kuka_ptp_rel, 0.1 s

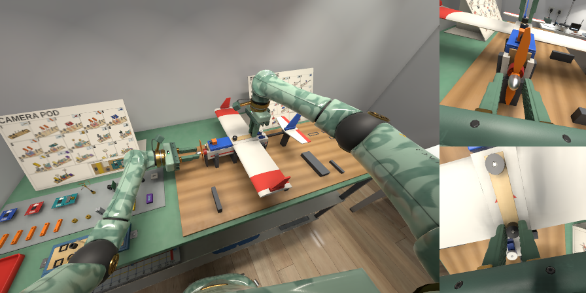R joints 84 27 -74 63 113 -114 -28, 607 -218 149, 0 1 -100, 99 17 0, 18. L joints 33 6 -10 73 108 -83 -55, 564 36 103, 24 -95 -21, -97 -23 -3, 29. Torso joints 326. Base. Head -8 46. Camera 150 -11 563, 69 -10 -72, -14 -99 0

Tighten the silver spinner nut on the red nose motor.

R: GRIP(12.1)
L: PTP_REL {A1 0.87, A2 0.93, A3 -1.65, A4 -1.17, A5 1.68, A6 0.39, A7 10.63}
